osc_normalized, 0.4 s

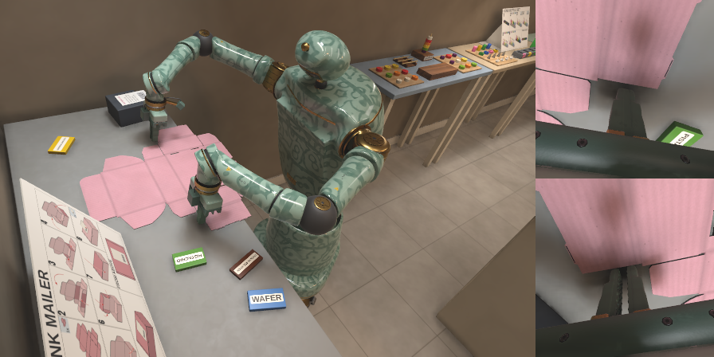R 579 -315 877, 13 0 -99, 0 100 0, 9. L 585 116 880, 13 -1 -99, 1 100 -1, 0. Base. Camera 845 703 1636, -47 -58 -67, -84 53 13

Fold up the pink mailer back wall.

[-0.238, 0.432, 0.157, -0.008, -0.096, -0.002, 0.31, 0.148, 0.047, 0.177, -0.289, 0.027, -0.014, 1.00, 0.000, 0.000, 0.000]
